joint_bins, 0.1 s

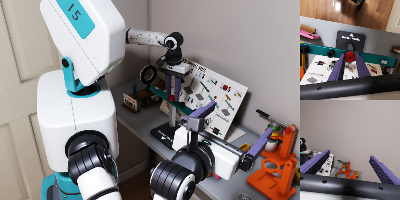R joints 22 59 52 122 -73 83 6, 381 -349 542, 80 59 -7, 58 -81 -11, 128. L joints 109 56 -100 102 -79 94 -96, 455 292 219, 0 0 -100, -64 77 0, 30. Torso joints 392. Base. Camera 32 -885 976, 22 82 -53, 96 -27 -2

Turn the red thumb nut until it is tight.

128 128 128 128 128 128 128 255 126 128 131 128 127 129 86 41 128 128 128 128
